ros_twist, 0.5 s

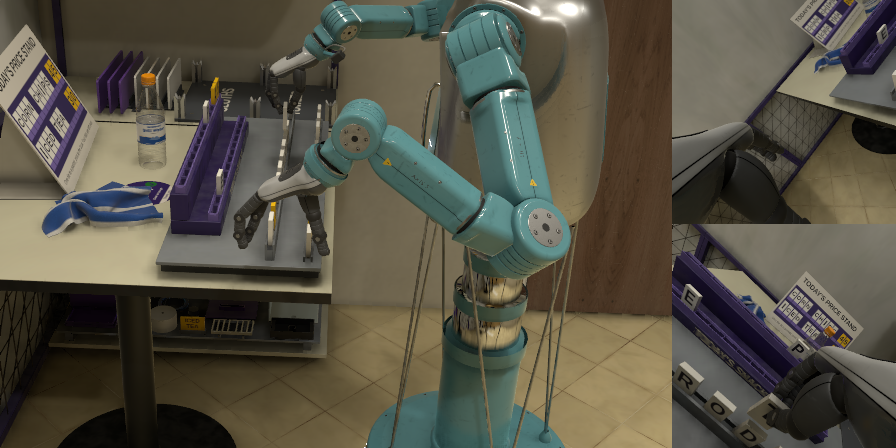R 495 -227 925, 5 1 -100, 98 20 5, 4, tips 15 36 124, 24 55 126, 7 55 126. L 304 464 974, 0 0 -100, -100 0 0, 96, tips 15 12 123, 21 -106 124, 4 -106 125. Base. Camera 1 1589 1599, 18 -87 -45, -97 -22 4

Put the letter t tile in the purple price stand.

right_twist: {linear: {x: 0.127, y: 0.202, z: 0.010}, angular: {x: 0.00, y: 0.00, z: 0.00}}
right_gripper: {position: 0.000}
right_thumb: {thumb_x: 0.000, thumb_y: 0.000, thumb_z: 0.000}
right_index: {index_x: 0.000, index_y: 0.000, index_z: 0.000}
right_middle: {middle_x: 0.000, middle_y: 0.000, middle_z: 0.000}
left_twist: {linear: {x: 0.000, y: 0.000, z: 0.000}, angular: {x: 0.00, y: 0.00, z: 0.00}}
left_gripper: {position: 0.096}
left_thumb: {thumb_x: 0.000, thumb_y: 0.000, thumb_z: 0.000}
left_index: {index_x: 0.000, index_y: 0.000, index_z: 0.000}
left_middle: {middle_x: 0.000, middle_y: 0.000, middle_z: 0.000}
cmd_vel: {linear: {x: 0.000, y: 0.000}, angular: {z: 0.000}}
